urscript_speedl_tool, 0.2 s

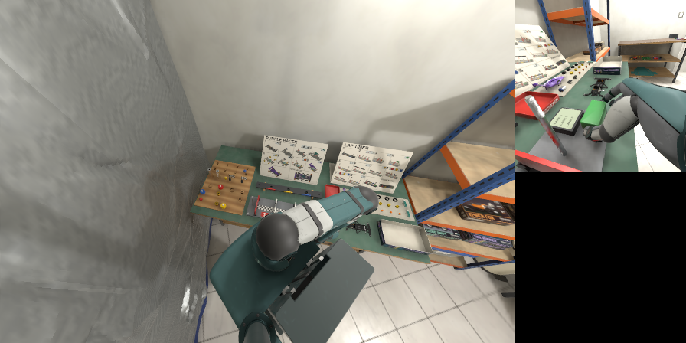R 421 999 339, 25 69 68, 95 -5 -31, 33, tips 17 15 124, 15 82 125, 6 44 63. Base. Camera 1052, 0 81 59, 100 0 0

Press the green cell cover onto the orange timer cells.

speedl(in_tool([0.000, 0.000, 0.000, 0.00, 0.00, 0.00]), a=5)
rq_move(206)
set_thumb([0.002, -0.023, 0.005])
set_index([0.002, 0.026, 0.008])
set_middle([0.000, 0.000, 0.000])
set_base([0.000, 0.000, 0.00])
